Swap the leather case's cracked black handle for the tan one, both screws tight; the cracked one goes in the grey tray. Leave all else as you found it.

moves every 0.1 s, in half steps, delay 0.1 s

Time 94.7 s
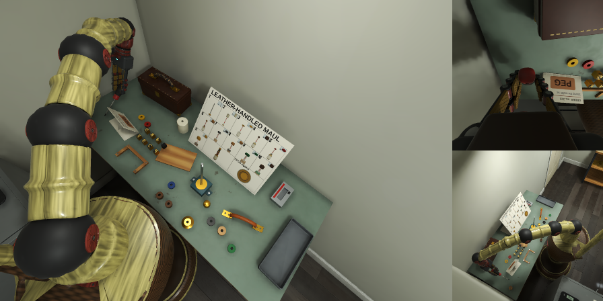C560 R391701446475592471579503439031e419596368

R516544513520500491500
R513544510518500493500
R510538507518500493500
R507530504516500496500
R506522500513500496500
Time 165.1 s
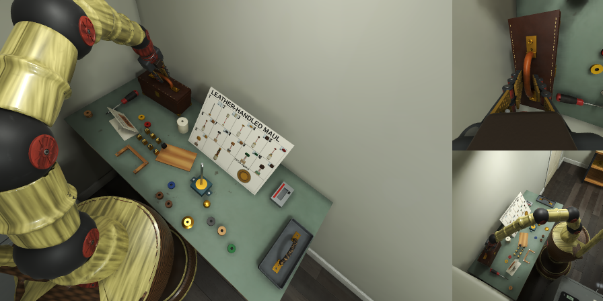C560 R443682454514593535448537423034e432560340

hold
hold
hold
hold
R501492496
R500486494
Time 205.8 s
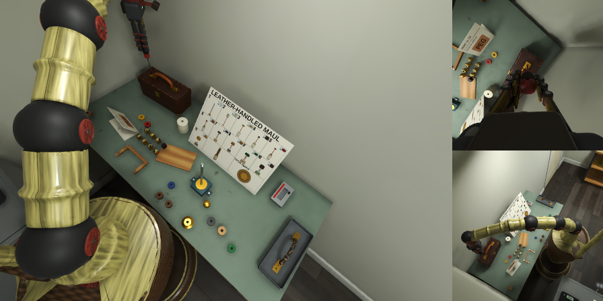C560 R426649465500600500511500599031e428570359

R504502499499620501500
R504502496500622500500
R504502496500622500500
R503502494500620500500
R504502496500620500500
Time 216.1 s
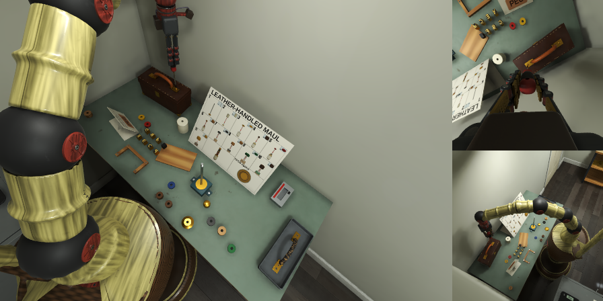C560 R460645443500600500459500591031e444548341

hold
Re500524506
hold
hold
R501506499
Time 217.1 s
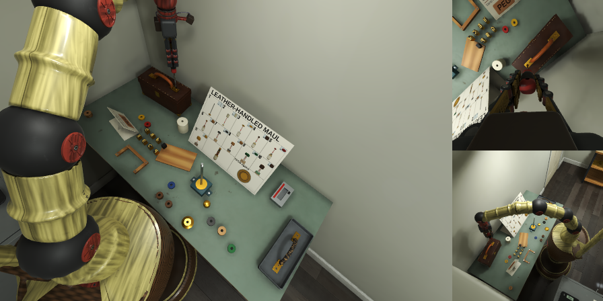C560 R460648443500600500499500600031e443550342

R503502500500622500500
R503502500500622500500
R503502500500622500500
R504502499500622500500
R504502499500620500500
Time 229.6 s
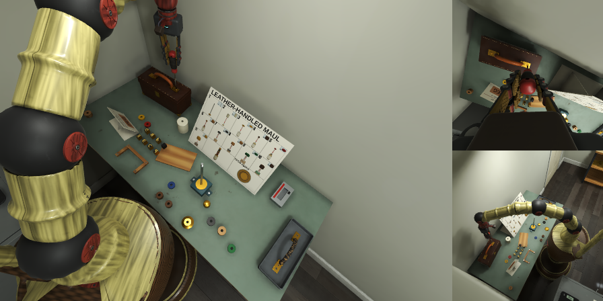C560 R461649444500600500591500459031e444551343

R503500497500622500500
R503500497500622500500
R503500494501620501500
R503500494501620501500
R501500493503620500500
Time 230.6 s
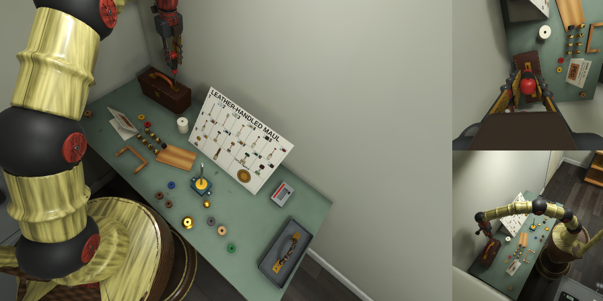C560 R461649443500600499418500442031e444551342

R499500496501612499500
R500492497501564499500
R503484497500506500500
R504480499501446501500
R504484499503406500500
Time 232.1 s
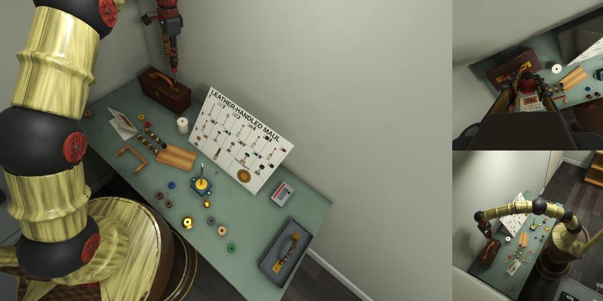C560 R461647444500600500568500426031e444550342

R499496499501380499500
R497496497500380500500
R499496496500382500500
R500496497500382500500
R500496497501382499500
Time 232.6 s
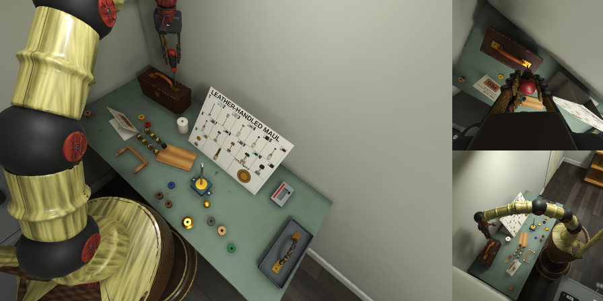C560 R460647444500600500598500521031e444550342

R499496496501382501500
R500494494501382501500
R501496493500382500500
R501496493501382499500
R500496494501380499500
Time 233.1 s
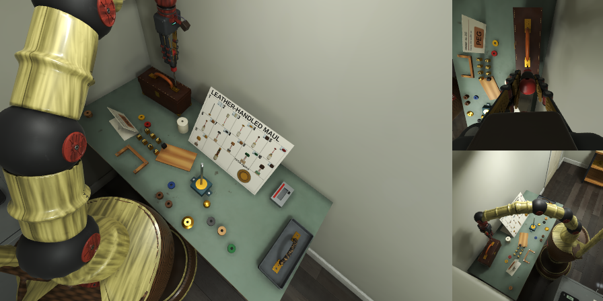C560 R460647443500600500532500595031e443550342

R500496494501380501500
R501496496501390501500
R503496497500428500500
R503496497500470500500
Re500520508
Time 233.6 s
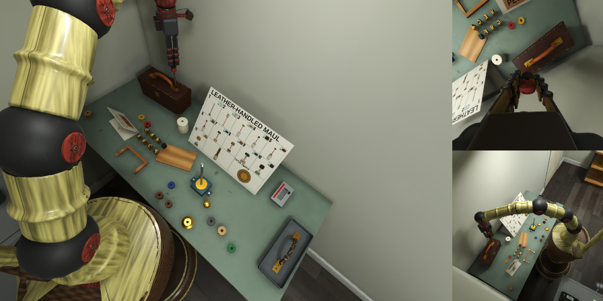C560 R460646443500600500459500591031e443550342

hold
hold
hold
R501502496
R501510496500506500500
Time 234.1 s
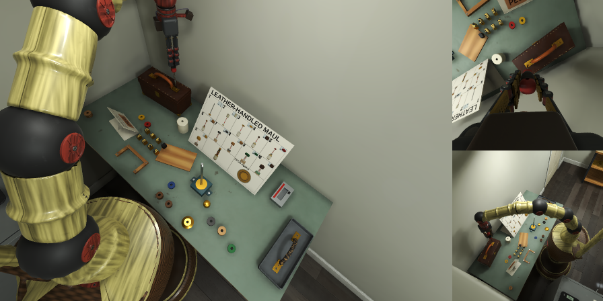C560 R460647443500600500460500592031e443550342

R500512497500546500500
R500506500500590500500
R501500499500616500500
R503500500500620500500
R503500500500620500500
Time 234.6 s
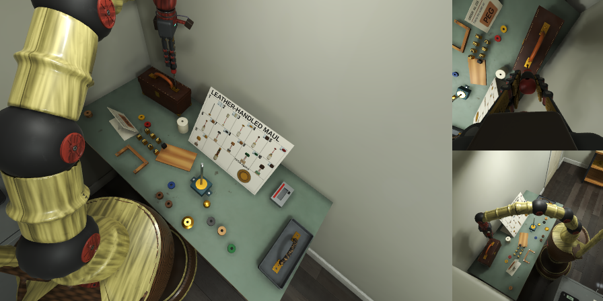C560 R460649443500600500520500598031e443551342

R503500500500620500500
R504500499500620500500
R504500499500620500500
R504500499500620500500
R504500499500622500500
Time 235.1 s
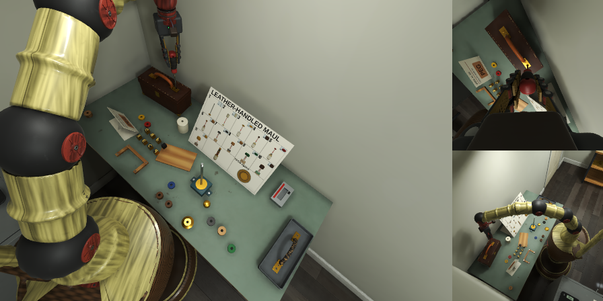C560 R460649444500600500598500521031e444551343

R504500496500622500500
R504500496501620501500
R503500494501620501500
R503500494500620500500
R503500494500620500500
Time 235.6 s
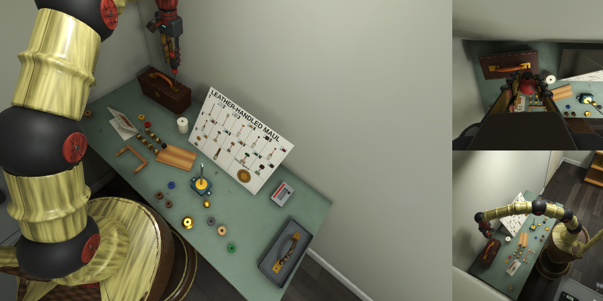C560 R461649444500600500567500425031e444551343

R503500494500620500500
R503500494501622501500
R503500494501622501500
R501500496500620500500
R499500496500620500500
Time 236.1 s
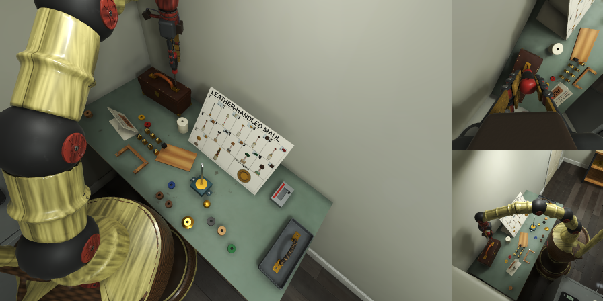C560 R461649443500600500478500402031e444551342

R499500496500620500500
R500500494500622500500
R500500494500622500500
R499498496500612500500
R500492497
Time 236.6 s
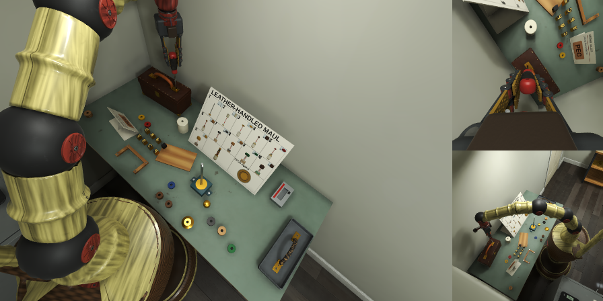C560 R461649443500600500402500480031e444550342

R501484496501506499500
R503480497503446500500
R503484497503406500500
R504492499500386500500
R504496499500382500500
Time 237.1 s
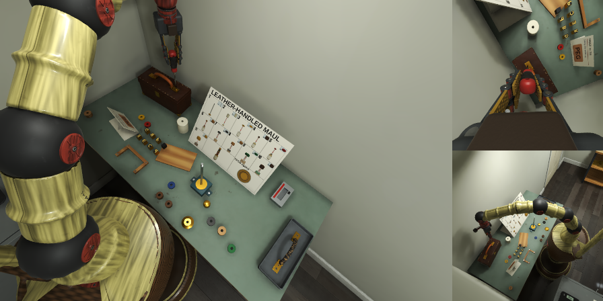C560 R461647443500600500421501439031e444549341

R503496500500382500500
R503494500500382500500
R501494499500382500500
R501496499501382501500
R501496499501382501500
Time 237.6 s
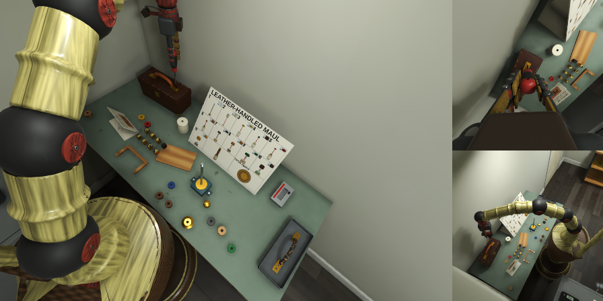C560 R461647444500600500512500401031e444550342

R501496499500382500500
R500496500501380499500
R499496499501380499500
R499496499500382500500
R500496497500382500500
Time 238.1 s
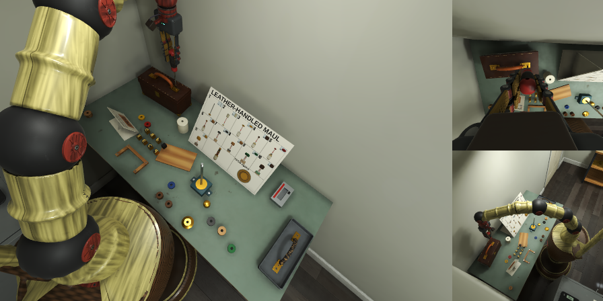C560 R460647444500600500592500460031e444550342

R500496497501382501500
R499496496501382501500
R499496496501382499500
R499496496501382499500
R500496494500382500500
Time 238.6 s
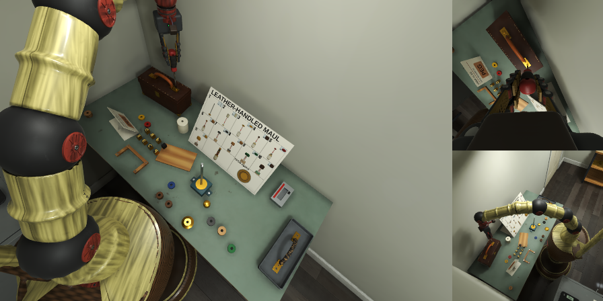C560 R460647444500600500587499550031e444550342

R500496494500382500500
R501496496500380500500
R501496496501380501500
R501496493501382501500
R501496493503390500500
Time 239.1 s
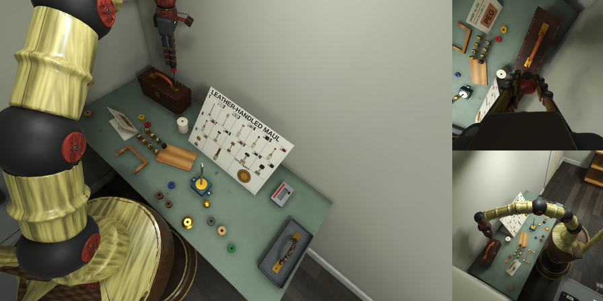C560 R460647443500600500491500600031e444550342

R503494494501428499500
R501496496500470500500
hold
hold
R503496497500500500500
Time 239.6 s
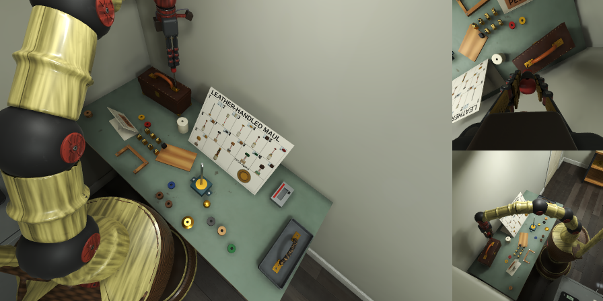C560 R460647443500600500460500592031e443550341

hold
hold
R500502497
R500510497500506500500
R501512499500546500500
R501506499500590500500
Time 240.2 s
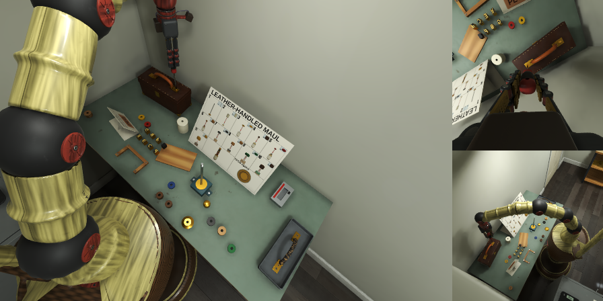C560 R460649443500600500470500595031e443550342

R501502499500616500500
R501500499500620500500
R503500500500620500500
R503500500500620500500
R504500499500620500500
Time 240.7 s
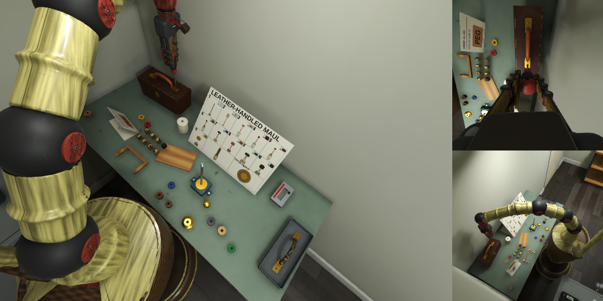C560 R460649444500600500566500575031e443551343

R504500499501620501500
R504500499501620501500
R504500499500622500500
R504500499500622500500
R504500496500620500500
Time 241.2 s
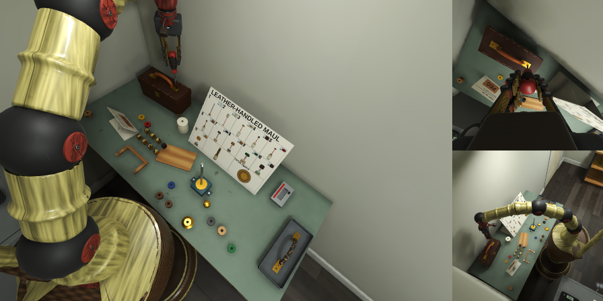C560 R460649444500600500598499479031e444551343

R504500496501620501500
R504500496501620501500
R504500496500622500500
R501500496500622500500
R503500494500620500500
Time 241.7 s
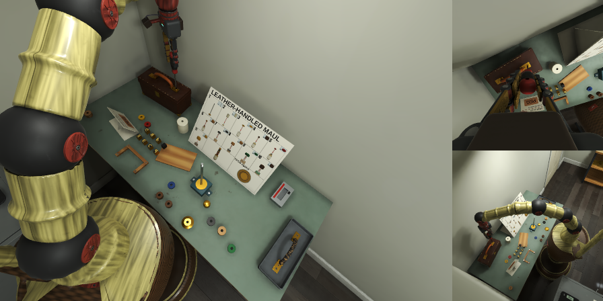C560 R461649444500600499530499405031e444551343

R503500494500620500500
R503500494500620500500
R500500494500620500500
R500500494501620499500
R499500496501622499500
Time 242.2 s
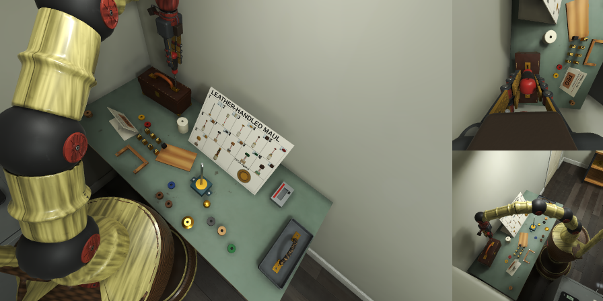C560 R461649443500600500432500427031e444550342

R499500496500622500500
R500498497500612500500
R500492497
R501484496501506499500
R503480497503446500500
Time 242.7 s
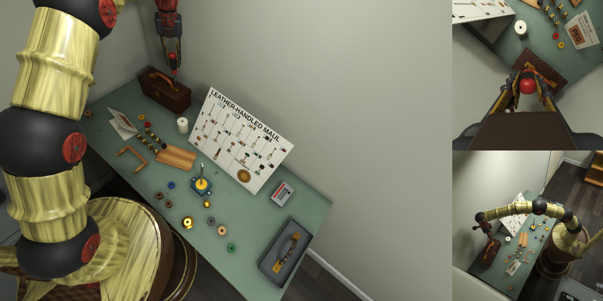C560 R460649443500600500401500485031e444550342

R504482499503406500500
R504490499500386500500
R504494499500382500500
R503498500500382500500
R501498499500382500500
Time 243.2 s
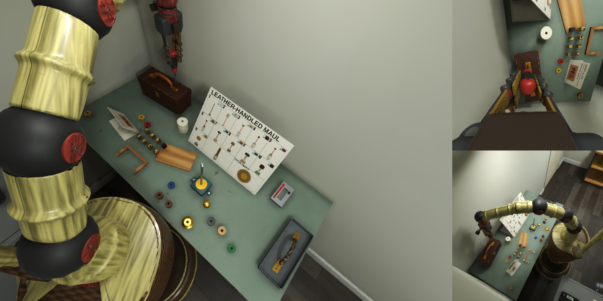C560 R461647443500600500452500412031e444550342

R501496499500382500500
R501494499501382501500
R501496499501382501500
R501496499501382499500
R499498499501380499500
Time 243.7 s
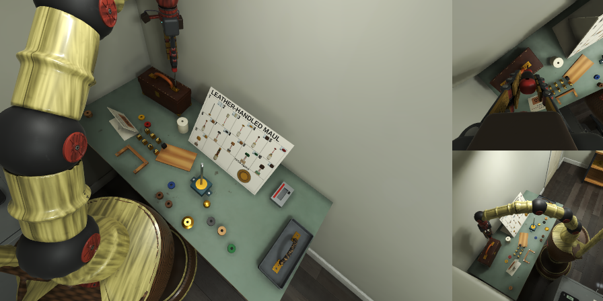C560 R461647444500600500542500409031e444550342

R499496499500380500500
R499496499500382500500
R500496497501382501500
R499496496501382501500
R499496496501382499500
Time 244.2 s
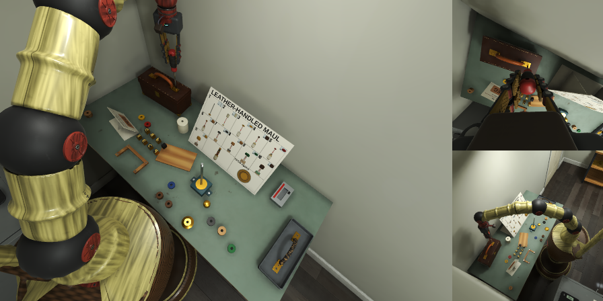C560 R460647444500600500600500490031e444550342

R499496496501382499500
R499496496501382499500
R500496494500382500500
R501496496500382500500
R501496496500380500500
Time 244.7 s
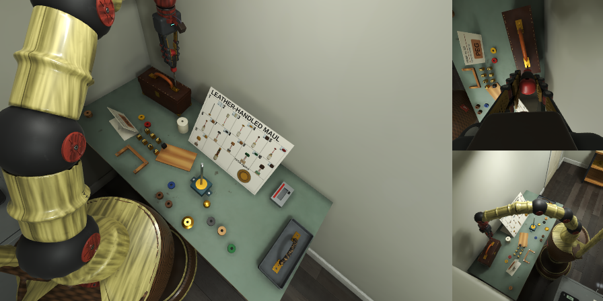C560 R460647444500600500551500586031e443550342

R501496496501380501500
R501496493501382501500
R501496493503390500500
R503496494501428499500
R501496496500470500500
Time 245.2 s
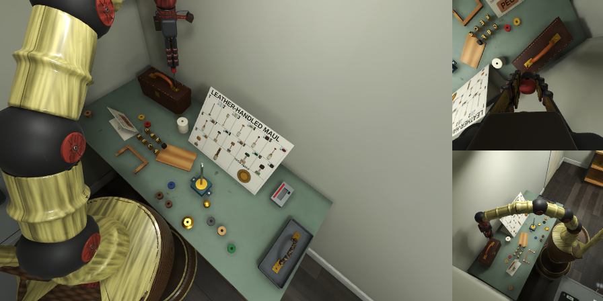C560 R460647443500600500465500594031e443549341

hold
hold
hold
R503494497
Re501520507
R503496497500498500500
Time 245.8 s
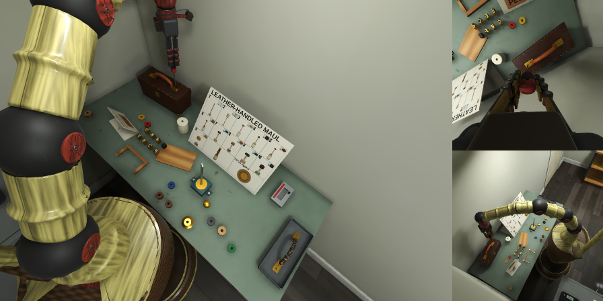C560 R460647443500600500460500592031e444549341

hold
hold
hold
R500502497
R500510497500508500500
R500512497500546500500
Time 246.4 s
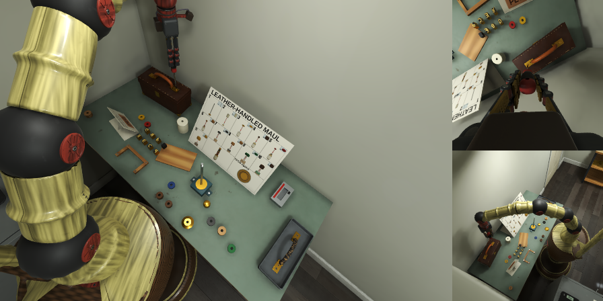C560 R460648443500600500459500591031e444550342

R501508499500588500500
R501502499500610500500
R503500500500616500500
R503500500500616500500
R503500500500616500500
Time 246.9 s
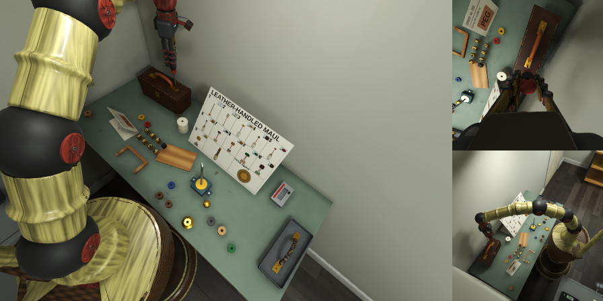C560 R460649443500600500528500596031e444551342

R504500499500616500500
R504500499500616500500
R503500497500616500500
R503500497500618500500
R504500496500618500500
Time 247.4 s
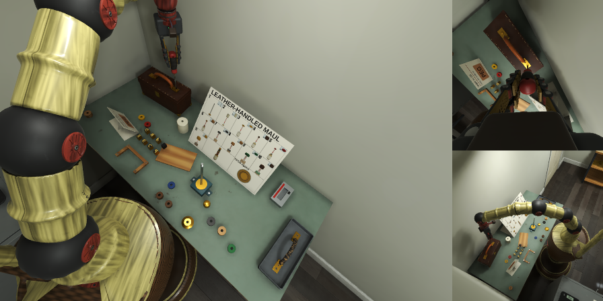C560 R460649444500600500596500527031e444551343

R504500496501616501500
R504500496501616501500
R504500496500616500500
R503500497500616500500
R503500494500616500500
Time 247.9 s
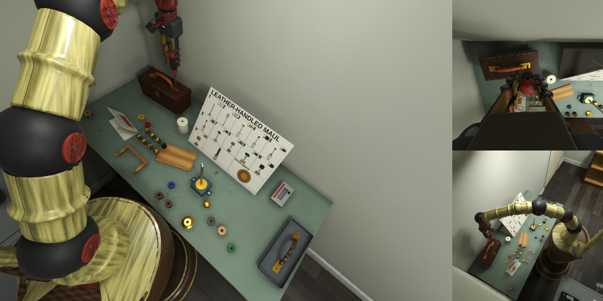C560 R461649444500600500573500432031e444551343

R503500494501618501500
R503500494501610501500
R501500496500572500500
R500500497500532500500
hold
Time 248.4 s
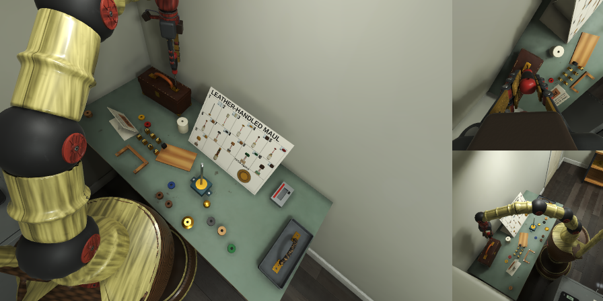C560 R461649443500600500491500400031e444551343

hold
R501500496501526501500
R501500496501548501500
R501500496501562501500
R501500496500560500500
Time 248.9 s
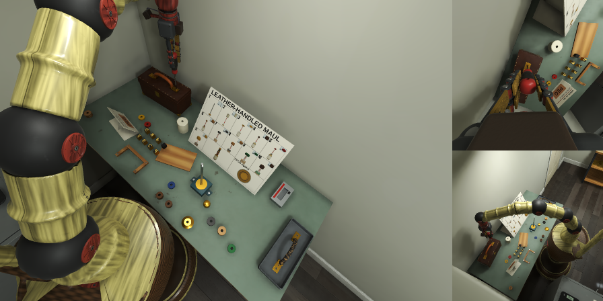C560 R461649443500600500471500404031e444551342

R500500497500542500500
hold
hold
hold
R501498496501492501500
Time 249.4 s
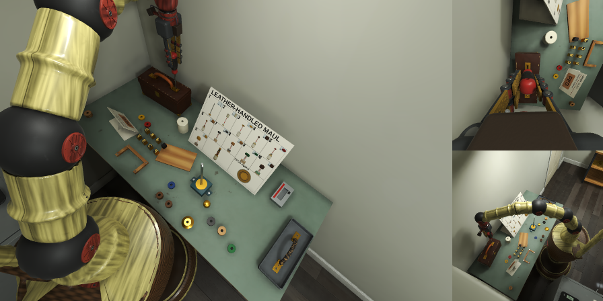C560 R461649443500600499450500413031e444551342

R503496497501482501500
R503490497501484501500
R500482497
R500476497
R500474494
